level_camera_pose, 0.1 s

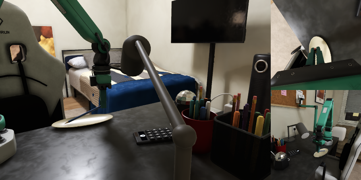R -128 234 682, -2 100 -2, 33 -1 -94, 7. Camera 300, 0 25 97, 100 2 0
R468558420498600498533499406007

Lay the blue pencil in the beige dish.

R469565421500600500533500406007
